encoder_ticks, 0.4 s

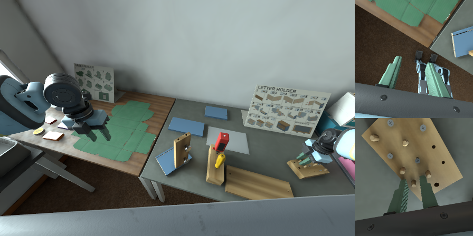R joints 81 67 -110 45 -66 57 -100, 383 -695 806, 0 0 -100, -95 31 0, 22. L joints 104 59 -88 117 92 -92 58, 409 275 1052, 1 0 -100, 0 -100 0, 44. Torso joints 497. Base. Head -3 45. Camera 123 -4 1424, 71 -4 -70, -5 -100 0
2970,2812,799,2562,1303,2691,909,22,3229,2716,1051,3379,3091,996,2712,44,497,0,0,2048,2014,2555

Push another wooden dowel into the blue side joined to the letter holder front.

2969,2810,800,2558,1304,2693,908,0,3229,2716,1051,3380,3092,996,2712,44,497,0,0,2048,2014,2555
